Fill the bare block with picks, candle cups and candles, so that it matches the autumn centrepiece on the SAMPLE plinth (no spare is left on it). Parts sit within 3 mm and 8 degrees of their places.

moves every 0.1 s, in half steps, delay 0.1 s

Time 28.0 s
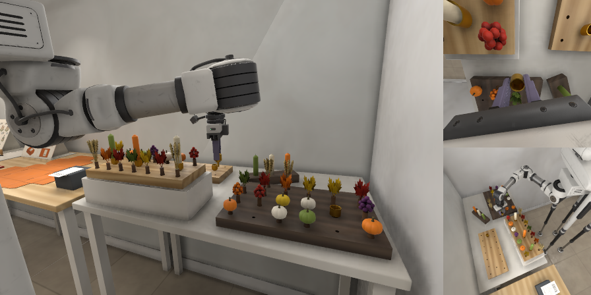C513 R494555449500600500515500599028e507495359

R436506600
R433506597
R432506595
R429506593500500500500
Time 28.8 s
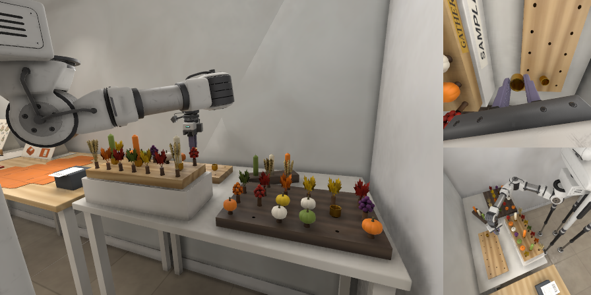C513 R466557488500600499515501599028e496497403

R419506586
R416506583
R417508581
R417510581500500500500
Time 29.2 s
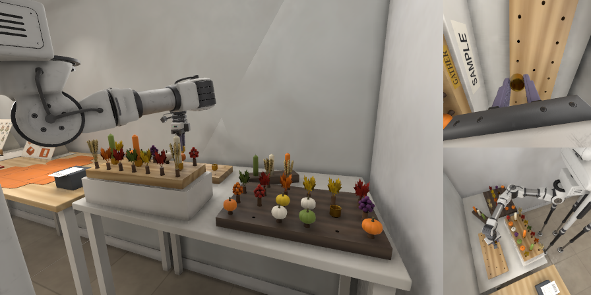C513 R452558503500600500515500599028e483498421

R417514581
R416520580
R419528580
R430538569501500499500
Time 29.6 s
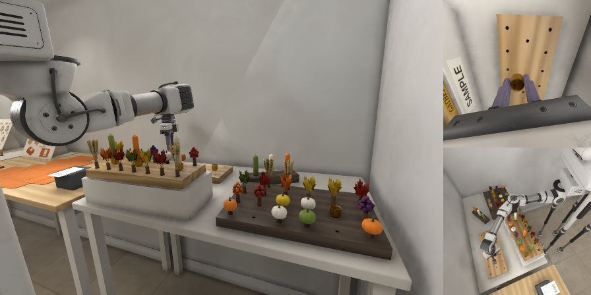C513 R433560522500600499515501599028e464501437

R448550550
R471554530
R489546514
R499532504
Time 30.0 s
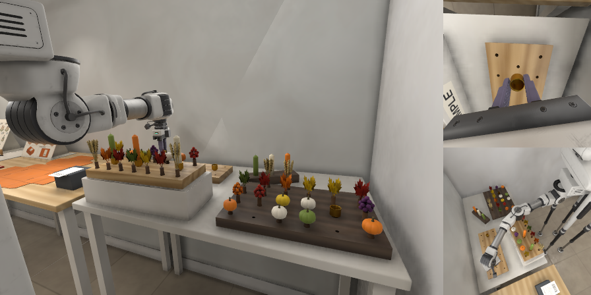C513 R421569533500600500515500599028e445507446

R501518501
R500508500
R500504500
hold
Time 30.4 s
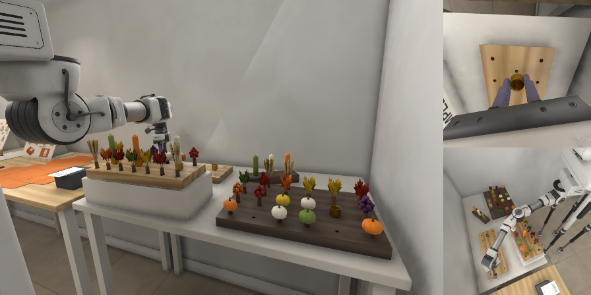C513 R421574534500600500515500599028e443509446

hold
hold
R499502499
R497506500
R496510499
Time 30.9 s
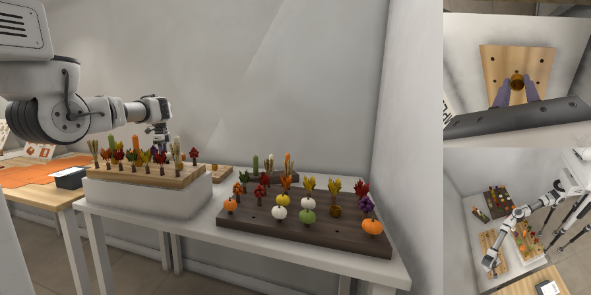C513 R421574533500600500515500599028e444509446

R497512500
R497512500
R500512500
R500516500
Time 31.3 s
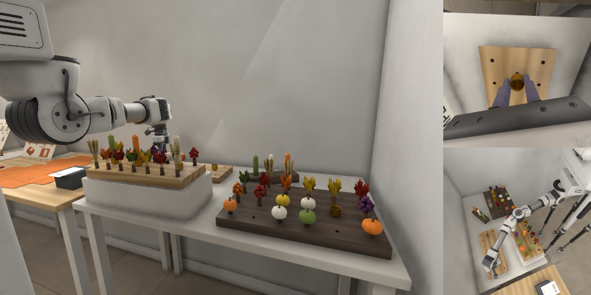C513 R420576533500600500515500599028e443510446

R500502500
hold
hold
hold
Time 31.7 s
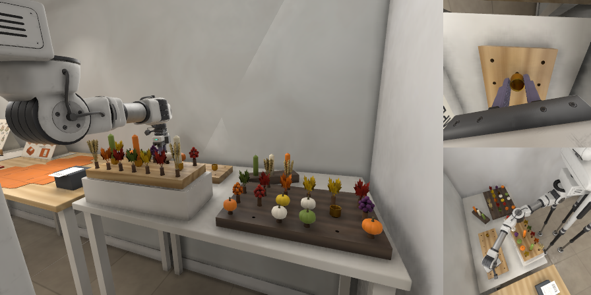C513 R420576533500600500515500599028e443510446

hold
hold
R500490500
R500482500
R500478500
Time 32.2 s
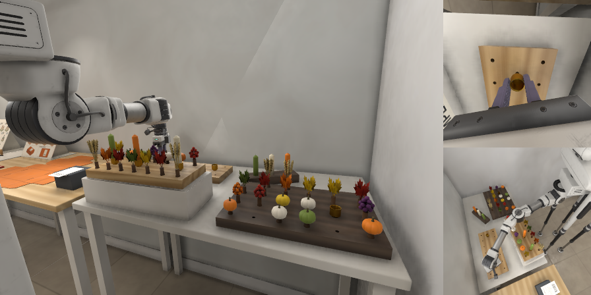C513 R420575533500600500515500599028e443510446

R500486500
hold
R500496500
hold
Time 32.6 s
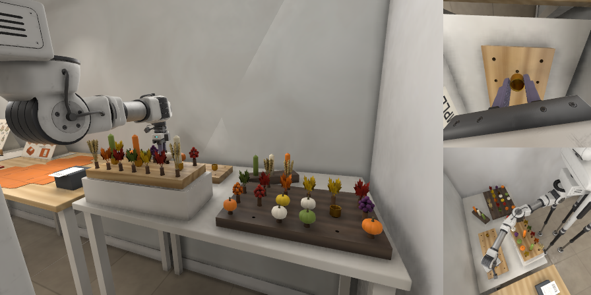C513 R420573533500600500515500599028e443509446

R500498500
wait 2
R500502500
R499506501
R499512501
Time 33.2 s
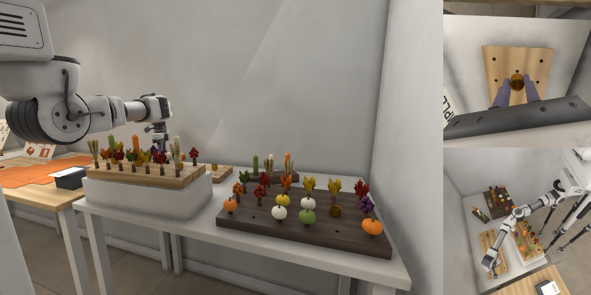C513 R420573533500600500515500599028e444509446

R499514501
R497512500
R499512499
R499512499
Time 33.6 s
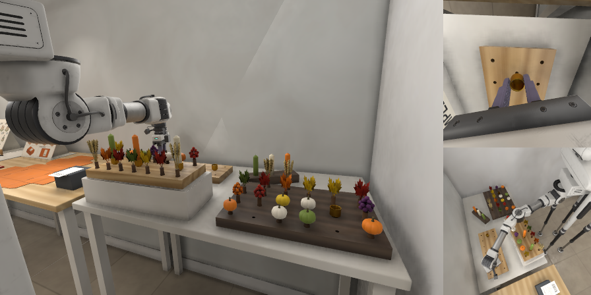C513 R420575534500600500515500599028e443510446

R500512500
R500512500
R500512500
R500512500
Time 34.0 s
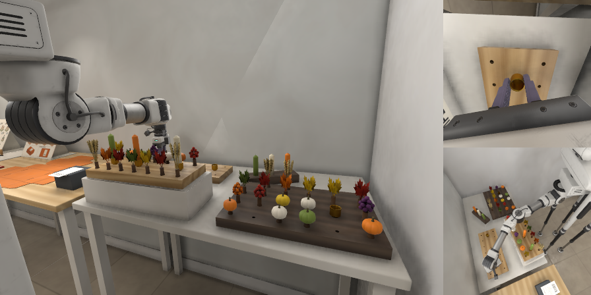C513 R420577534500600500515500599028e442511446

R500512500
R500512500
R500512500
R500512500
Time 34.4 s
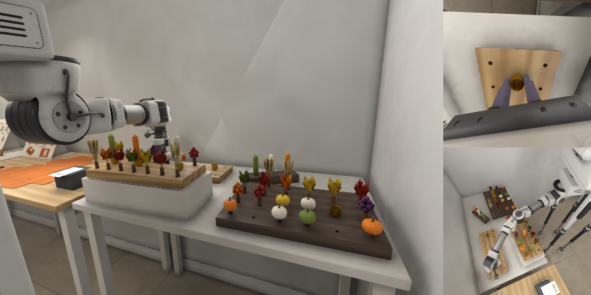C513 R420580534500600500515500599028e442512446

R501512499
R501510499
hold
R500502500
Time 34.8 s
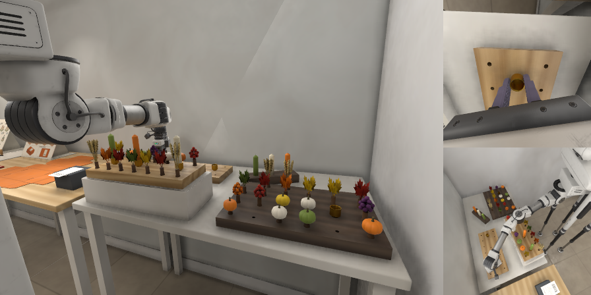C513 R420581534500600501515499599028e442513446

hold
hold
hold
hold
hold
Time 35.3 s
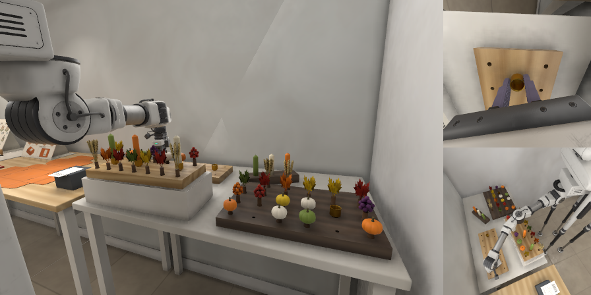C513 R420581534500600500515500599028e442513446

R501502499500500500527
hold
hold
hold
hold
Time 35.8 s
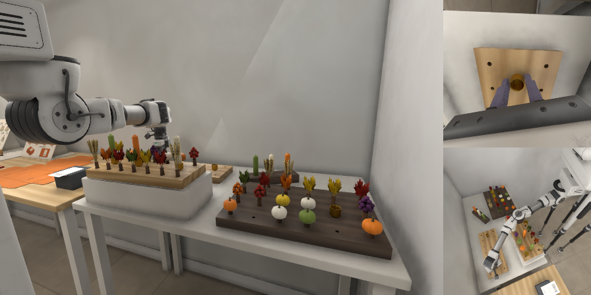C513 R420581533500600500515500599040e442513446

hold
R499494501
R499480501
R507464496
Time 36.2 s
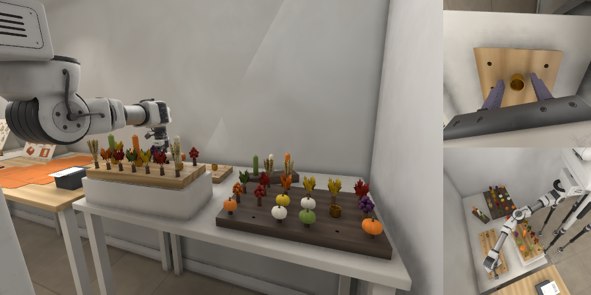C513 R420581534500600500515500599055e442513446

R525450480
R546446464
R567452446
R581462434
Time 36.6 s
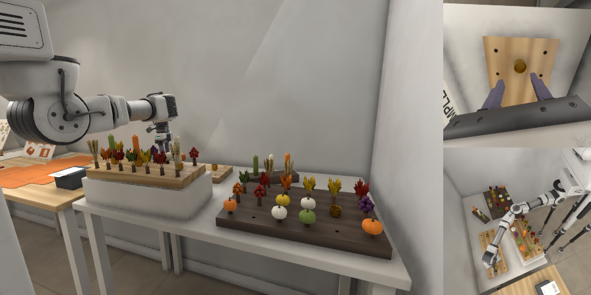C513 R426571529500600501515499599055e451508443

R588470427
R588476427
R590480426
R590482426
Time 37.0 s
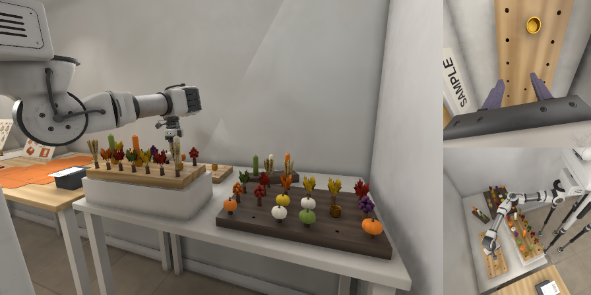C513 R444566514501600500515499599055e473503431

R588482424
R585484421499500501500
R583482419
R578482414
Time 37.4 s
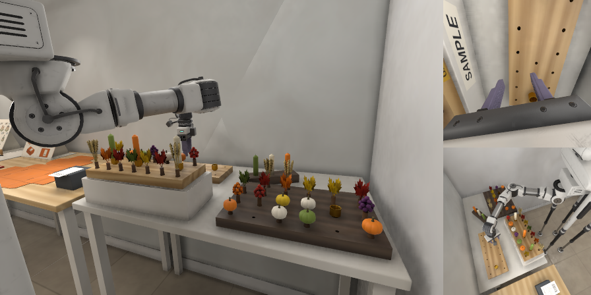C513 R459563500501600500515500599055e489499415

R574482410
R571484407500500500500
R567482406
R563482402
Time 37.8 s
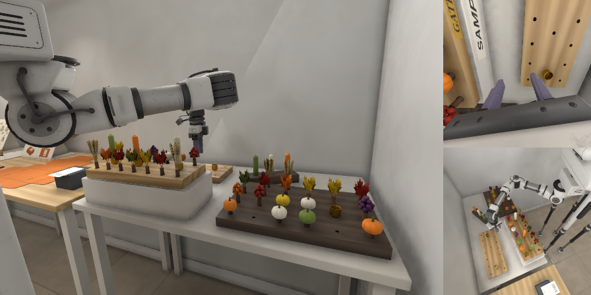C513 R476559480501600500515500599055e500496395

R557482399
R551482396
R547482395
R541482392
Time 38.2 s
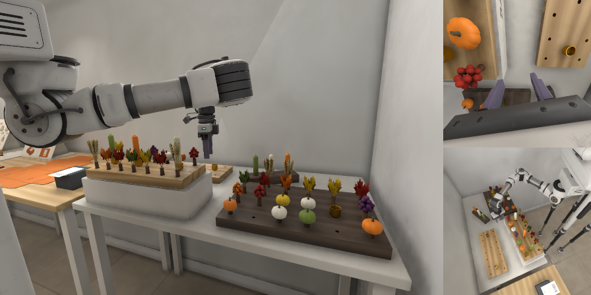C513 R487556459501600500515500599055e506493373

R537484391500500500500e502498381
R536484389
R534486388
R531486388
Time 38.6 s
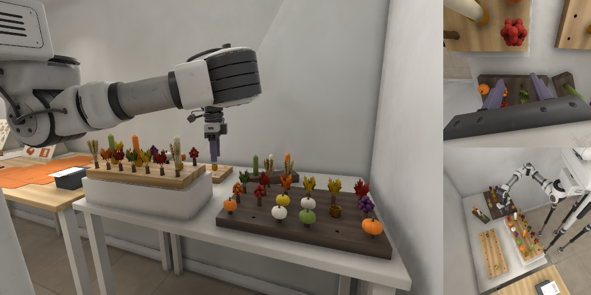C513 R494553440501600500515499599055e506492349

R529492388
R529502388
R530516389
R526532402
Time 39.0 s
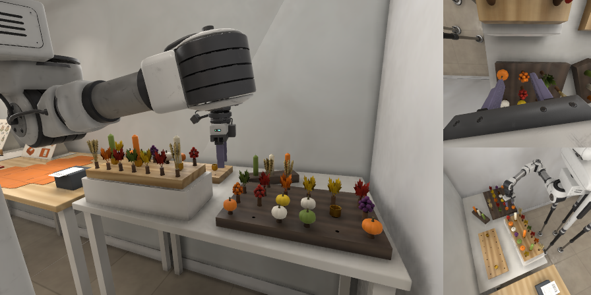C513 R501552414501600500515500599055e500492326

R519550432500500500500
R510558462
R503552486
R500536497
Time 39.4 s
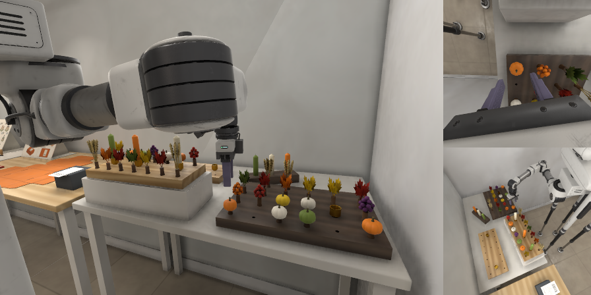C513 R504562401500600500515500599055e494497312

R500520503
R500508500
R500502500
hold
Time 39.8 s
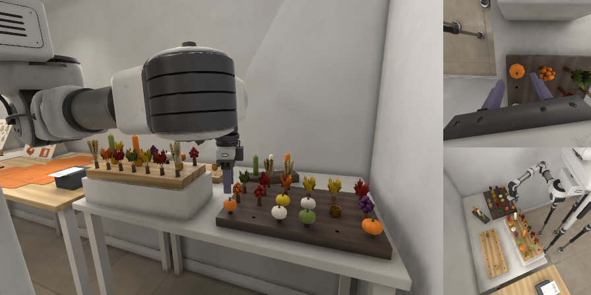C513 R504566401500600500515500599055e494499311

hold
R501516499
R503532497
R501550499
R501558501
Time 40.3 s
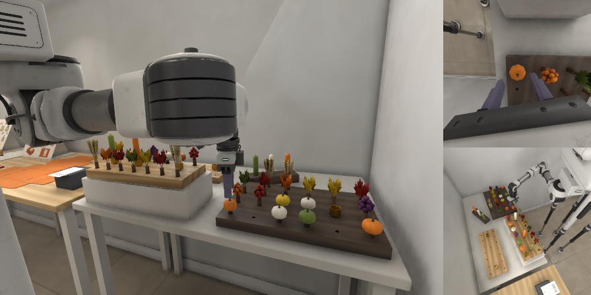C513 R505570401500600500515500599055e494501311

R500562500
R500556500e501536504
R499542501
R499526501
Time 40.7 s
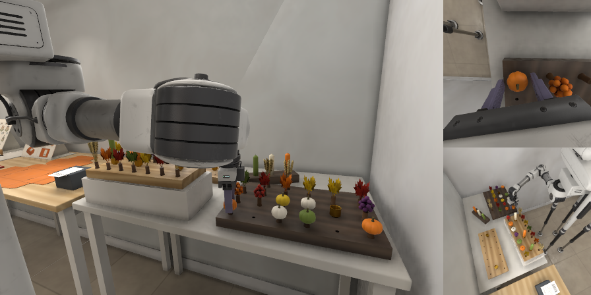C513 R505581401500600500515500599055e495507312

R500512500
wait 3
R500500500500500500479
hold
hold
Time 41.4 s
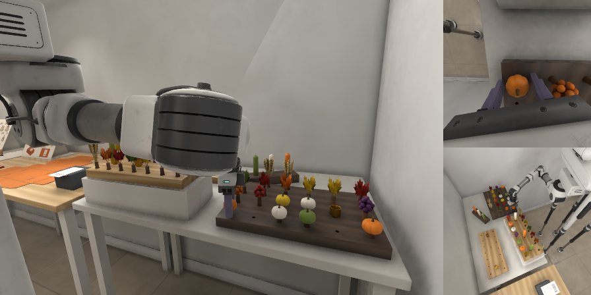C513 R505584401500600500515500599055e495509312

hold
hold
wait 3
R500496500
R500492500
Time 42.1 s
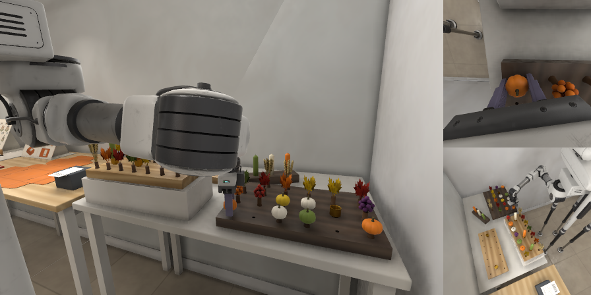C513 R505584401500600500515500599040e495509312

R500486500
R500482500
R500478500
R500476500
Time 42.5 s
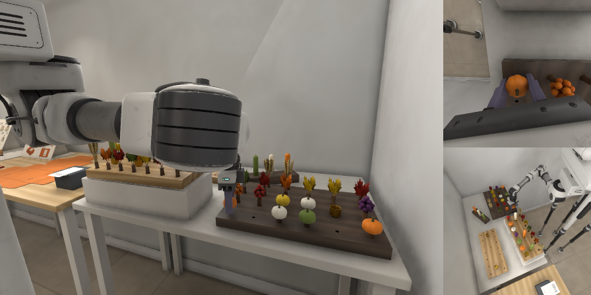C513 R505582401501600500515500599040e495508312

R500470500
R500458500
R500442508
R499430521
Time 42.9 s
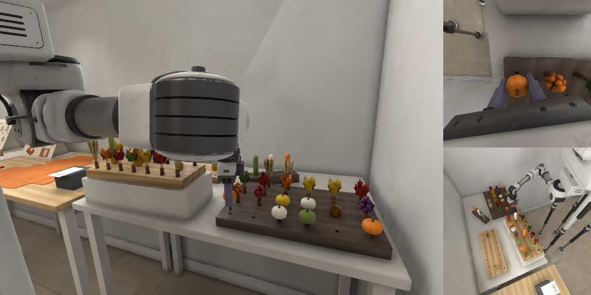C513 R505575401500600500515500599040e495504312

R495428545
R489436571
R485454592
R484476605
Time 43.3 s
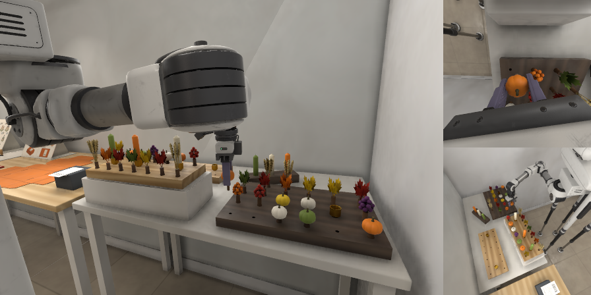C513 R504561409501600500515500599040e498497319

R483492612
R480500612500500500500
R479504611
R474504609500500500500
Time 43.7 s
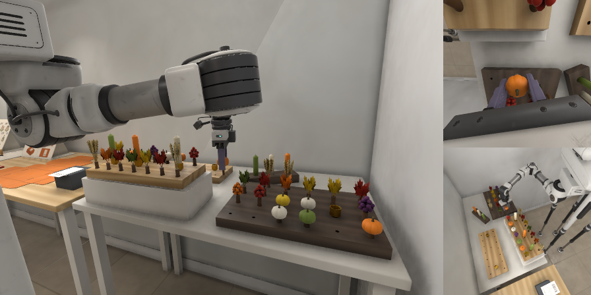C513 R500558431500600500515500599040e506495341

R470504608
R464504608
R461506605e494514606
R459506605
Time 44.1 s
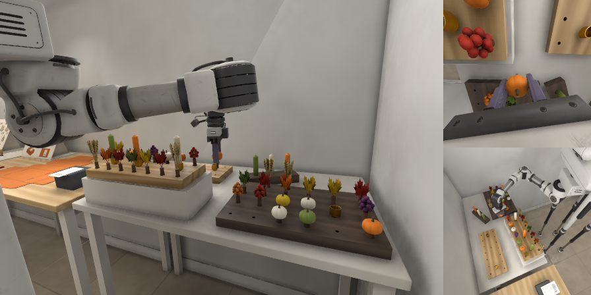C513 R494559454500600499515501599040e507496364

R456506602
R453508602
R450514600500500500500
R452526598
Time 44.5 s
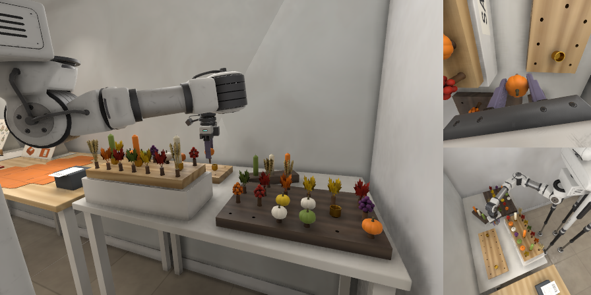C513 R485560475500600500515500599040e504498386

R458540582
R471554558
R485554533
R494544514
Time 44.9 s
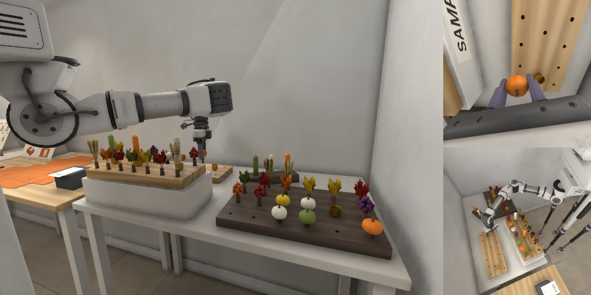C513 R477565490500600499515501599040e496502403

R500530503
R500518500
R500508500
R500504500
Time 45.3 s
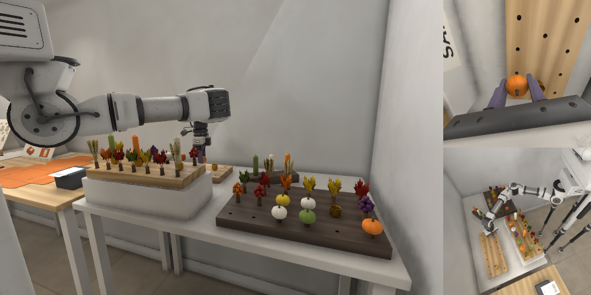C513 R476574493500600500515500599040e495506405

hold
hold
hold
R501502499
R501506499
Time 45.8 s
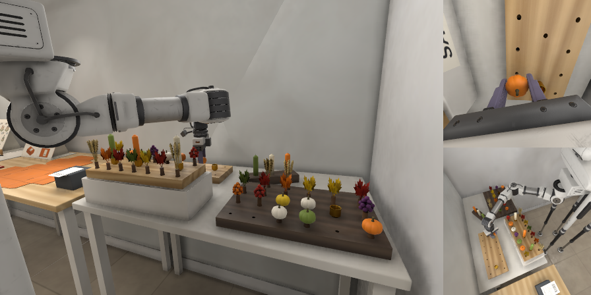C513 R476574493500600500515500599040e495506405

R503510497
R503512497
R503512497
R501512499
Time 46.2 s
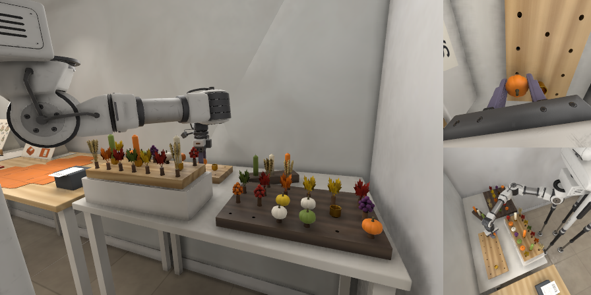C513 R477576493500600500515500599040e496507405

R500512500
R500512500
R500512500
R500512500
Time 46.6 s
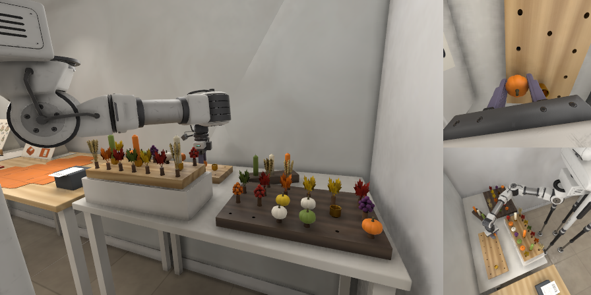C513 R477578493500600500515500599040e496508405

R500512500
R500512500
R500512500
R500514500
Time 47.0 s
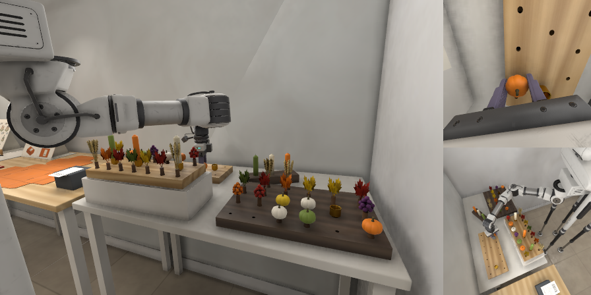C513 R477581493500600500515500599040e495510405

R500514500
R500510500
hold
R500504500
hold
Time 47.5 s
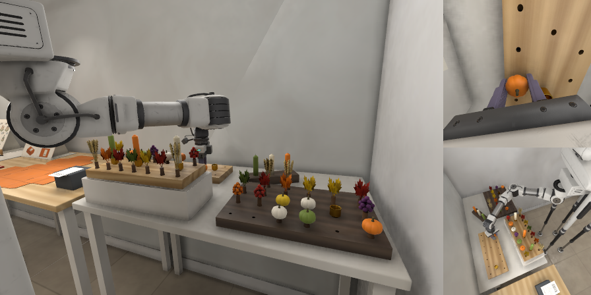C513 R477583493500600500515500599040e495511405

hold
R500500500
hold
hold
hold
R500500500500500500514
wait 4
